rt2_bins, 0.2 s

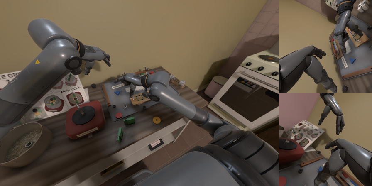R 530 -121 147, 36 42 -83, 74 42 53, 71, tips 17 -13 122, 29 105 124, 6 44 75, -13 40 67. L 601 -21 267, 51 10 -86, -31 95 -8, 96, tips 17 13 122, 29 -106 123, 6 -107 125, -18 -107 121. Base. Camera 125 -34 509, 65 -29 -70, -41 -91 0

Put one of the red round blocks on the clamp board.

0 115 151 127 84 115 176 67 128 128 128 128 128 128 128 128 128 128 128 128 128 128 128 128 128 128 0 128 128 128 128 128 128 128 128 128 128 128 128 128 128 128
